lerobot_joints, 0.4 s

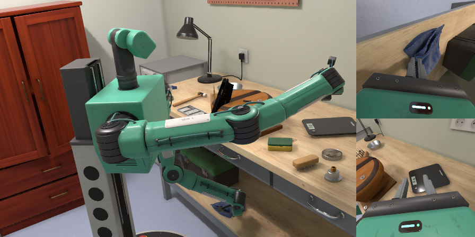R joints 94 -3 -83 39 -47 57 -56, 763 207 1033, 4 86 -50, 100 -5 0, 40. L joints 3 -1 15 57 -45 -70 25, 363 447 291, -21 61 -76, -25 72 65, 5. Torso joints 498. Camera 521 -1220 1536, -22 90 -38, 98 19 -11
{"right_j1.pos": 94.4, "right_j2.pos": -3.3, "right_j3.pos": -82.5, "right_j4.pos": 39.2, "right_j5.pos": -46.5, "right_j6.pos": 57.2, "right_j7.pos": -56.1, "right_grip.pos": 36, "left_j1.pos": 2.6, "left_j2.pos": -1.1, "left_j3.pos": 14.8, "left_j4.pos": 56.8, "left_j5.pos": -45.2, "left_j6.pos": -70.0, "left_j7.pos": 25.1, "left_grip.pos": 4, "t1.pos": 497.5}

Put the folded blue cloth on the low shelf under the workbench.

{"right_j1.pos": 94.4, "right_j2.pos": -3.3, "right_j3.pos": -82.5, "right_j4.pos": 39.2, "right_j5.pos": -46.5, "right_j6.pos": 57.2, "right_j7.pos": -56.1, "right_grip.pos": 36, "left_j1.pos": 3.8, "left_j2.pos": -0.6, "left_j3.pos": 14.5, "left_j4.pos": 52.9, "left_j5.pos": -45.8, "left_j6.pos": -68.2, "left_j7.pos": 27.3, "left_grip.pos": 5, "t1.pos": 497.5}
